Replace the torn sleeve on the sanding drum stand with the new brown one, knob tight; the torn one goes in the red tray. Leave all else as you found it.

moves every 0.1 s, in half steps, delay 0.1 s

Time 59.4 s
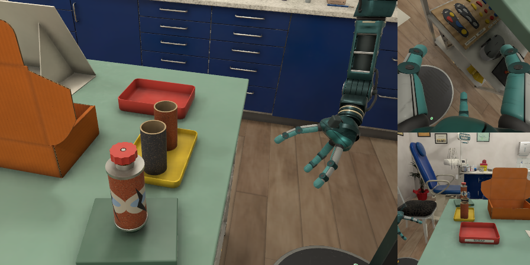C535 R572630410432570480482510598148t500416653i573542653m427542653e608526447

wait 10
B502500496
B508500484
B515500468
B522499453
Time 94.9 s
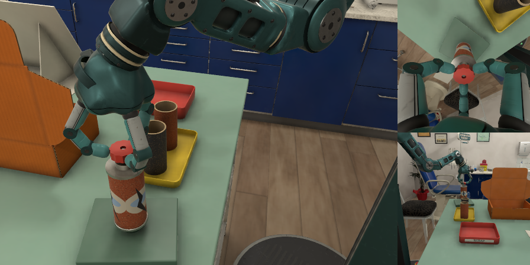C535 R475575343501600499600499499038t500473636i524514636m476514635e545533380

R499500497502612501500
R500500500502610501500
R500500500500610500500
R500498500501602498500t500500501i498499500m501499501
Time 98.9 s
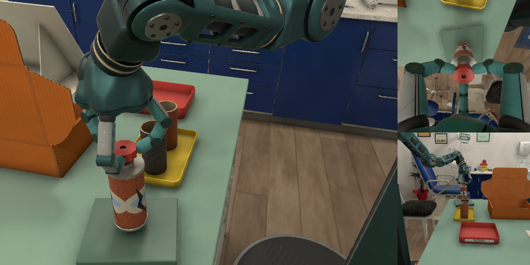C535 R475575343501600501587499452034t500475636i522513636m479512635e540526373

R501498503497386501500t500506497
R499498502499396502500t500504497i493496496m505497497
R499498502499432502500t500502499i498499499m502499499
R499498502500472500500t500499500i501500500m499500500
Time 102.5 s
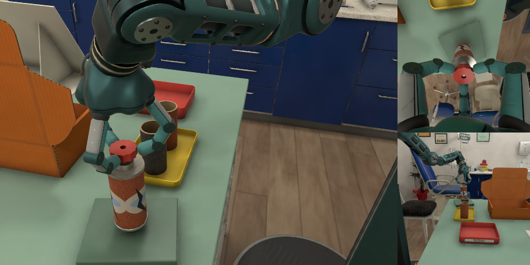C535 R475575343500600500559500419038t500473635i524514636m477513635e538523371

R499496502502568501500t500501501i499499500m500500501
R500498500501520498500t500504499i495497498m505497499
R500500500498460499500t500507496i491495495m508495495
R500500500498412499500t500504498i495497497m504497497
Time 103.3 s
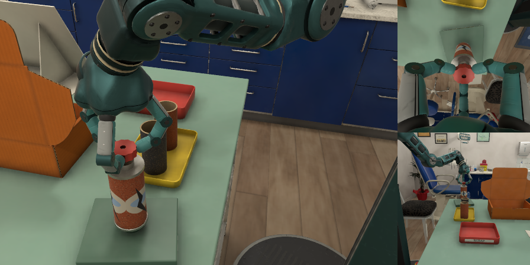C535 R475575343501600500588500452034t500475636i523513636m479512635e540526373

R499500502500388500500
R499498502500396500500m507496496
R499498502499434502500
R499498502499476502500
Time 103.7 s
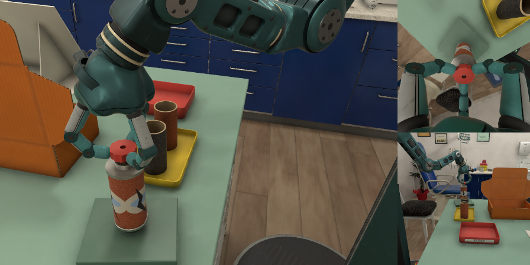C535 R475575343500600501596500527033t500475636i522513636m479512635e545533382

Rt500505498i493496496m506497497
Rt500505497i492495495m507496496
Rt500504498i493496496m506497497
R499500502500496500500t500501499i498499499m502499499
R499500502500494500500t500499500i501500500m499500500
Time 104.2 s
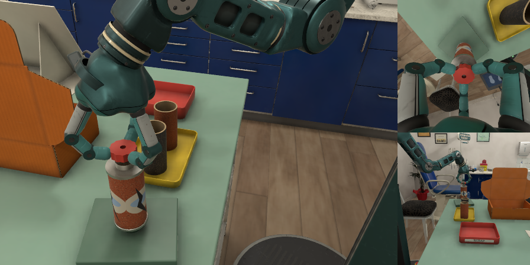C535 R475575343499600500595501531034t500475636i522513636m479512635e546534383

R499498502501498498500t500499500
R500500500501512498500t500498500i501501500m499501500
R500502500499550497500
R502500501498588499500
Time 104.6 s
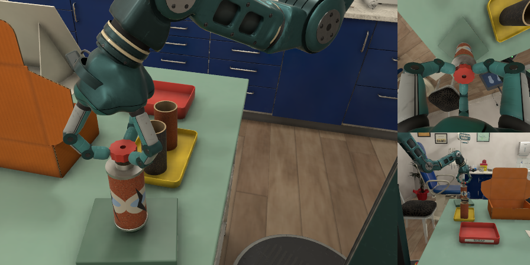C535 R475575343500600500595500530037t500474636i524514636m477513636e545534383

R501500498500606500500
R499500497502610501500m501500499
R499500497502610501500
R498500499502610501500
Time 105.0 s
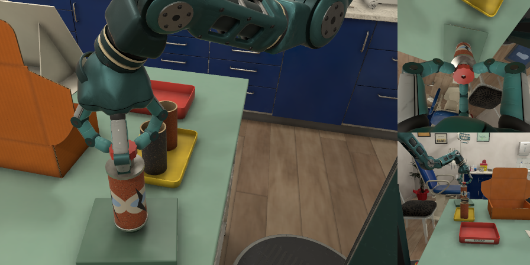C535 R475575343500600499591499459039t500472636i524514636m476514636e542529376

R500498500500610500500m500500501
R500498500500602500500t500503501i498499501m501499502
R499498502501568498500t500501500i499499500m500500501
R499498502501522498500t500504498i494497497m505497497
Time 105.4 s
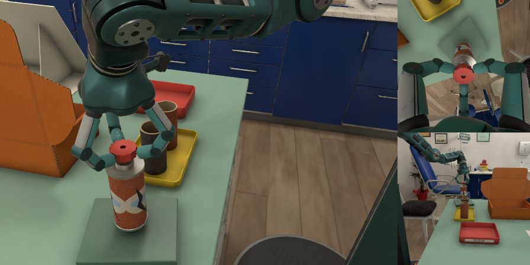C535 R475575343500600500534500406038t500473636i524514636m477513636e533516368

R500498500500460500500t500507496i491495494m509495494
R501498498500412500500i489494493m510494494
R500496500500392500500t500507497i489494494m508495496
R500496500499388502500
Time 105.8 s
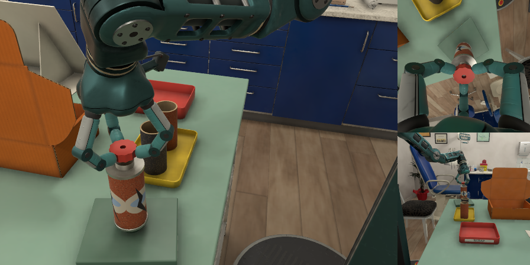C535 R475575343501600500552500415034t500475635i522513635m479512635e535520369

R502496501499388502500
R502496501500388500500
R500494500500388500500
R499494502499396502500
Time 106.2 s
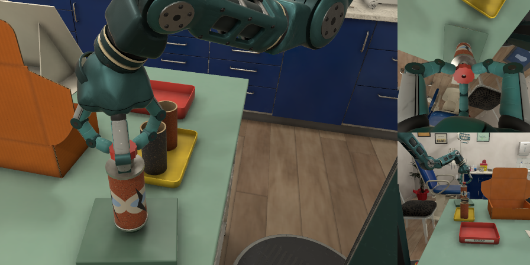C535 R475575343501600500598500481033t500475636i522513636m479512635e544531378

R499494502499434502500
R499496502500476500500
Rt500505498i492495496m506497497
Rt500504498i494496497m504498498
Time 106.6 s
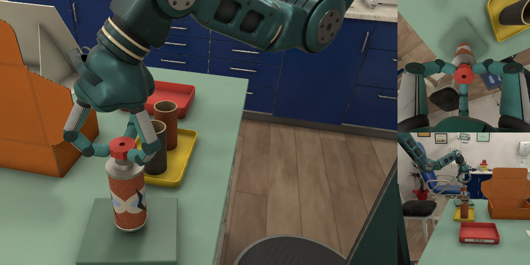C535 R475574343499600500595501531033t500475636i522513636m479512635e545534383

R500500500
R502490501500498500500m505497498
R501476503
R504460512499506502500
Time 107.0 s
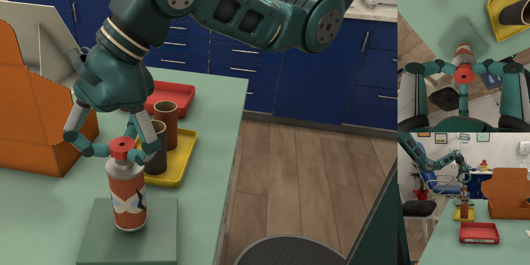C535 R475573343500600500595500532034t500475636i522513636m478513636e545534383

R509452524498514503500
R522454553495522504500
R533464578495530504500i493496496m506497497
R540484594497534505500
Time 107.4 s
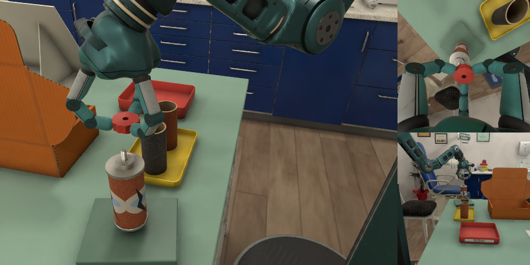C535 R477564349497600498597503523034t500475636i522513636m478513636e547536385

R544504598497534505500m506497497
R545522597498534503500t500506497i491495495m507496496
R542534593499534502500
R539544591499532502500
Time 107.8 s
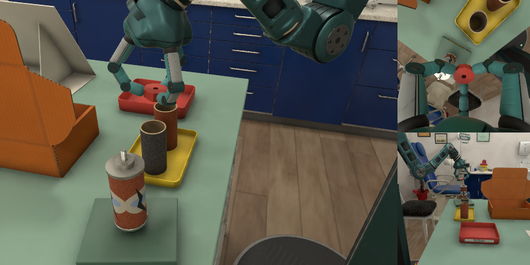C535 R486564369492600496600508498034t500475636i522513636m478512636e558543396

R537550590499532502500t500505498i492496496m506497498
R537554587501532503500t500504498i494496496m504498498
R535556586502530501500
R533558585500530500500
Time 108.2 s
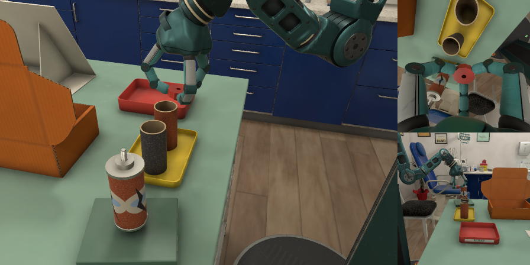C535 R494574388489599497596509474034t500475636i522513636m478512636e573548405

R531560584500530500500m505498498
R530562583501530498500i493496496m506497497
R527562584502530497500t500505497i492495495m507497497
R524562584502528497500t500506497i491495495m508496496
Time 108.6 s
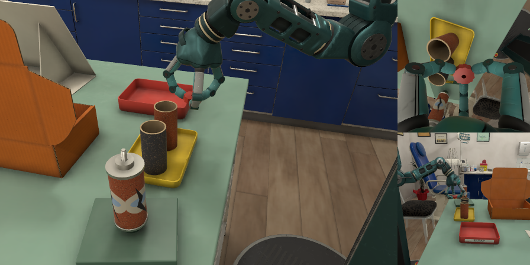C535 R501587407490599499588509453034t500475636i522513636m478513636e585549409

R524562584502528497500i490494495m508496496
R524560584500528496500t500507497m508496496
R523560586500526496500m508496496
R520560587501526494500m508496496
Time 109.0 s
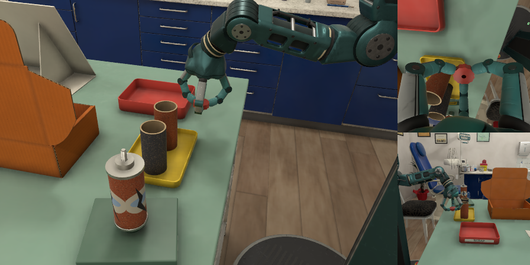C535 R506600425493600501576506435033t500475636i522513636m479512636e589549409

R517556585500526493500
R514548574500522493500t500506497i491495495m507497497
R511540560499516495500m507497497
R507530539500510496500
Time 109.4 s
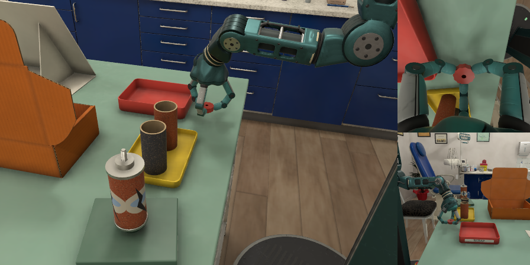C535 R511613443498600500563501422033t500475636i522513636m479512636e586549410

R503524518501506498500m507497497
R501520505t500504498i493496496m505498498
R500516500t500503498i494497497m504499499
R500510500
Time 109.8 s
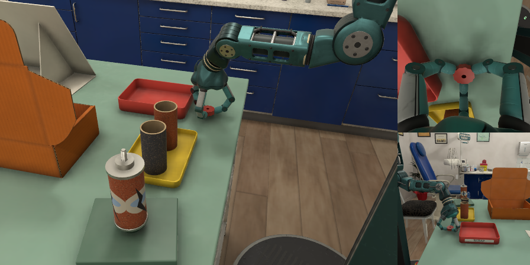C535 R512619448500600500559500419034t500475636i522513636m478512636e583549411

hold
Rt500504498m504498498
hold
Rt500503498i495497497m504498498
R500500500500502500500t500501499i498499499m501499499
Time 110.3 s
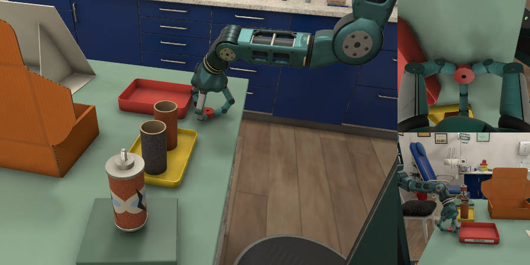C535 R511620448500600500559500419034t500475636i522513636m478513636e583549411

R500500500500504500500t500499500i501500500m499500500
Rt500499500m499501500
Rt500498500i501501500m498501500
Rt500497500i502501500m498501500
